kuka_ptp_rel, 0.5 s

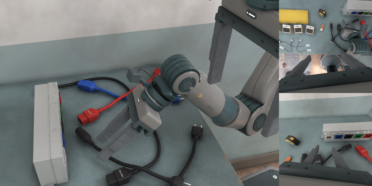R joints 36 -14 -3 101 160 92 17, 778 -152 94, 70 -10 -70, -28 -95 -15, 56. L joints 117 20 -94 87 -65 97 -112, 600 59 349, 0 0 -100, 0 -100 0, 128. Torso joints 706. Camera 907 330 666, -33 -70 -63, -91 41 1

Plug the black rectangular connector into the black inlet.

R: PTP_REL {A1 -1.11, A2 0.63, A3 -5.26, A4 -0.38, A5 0.86, A6 0.11, A7 -4.94}
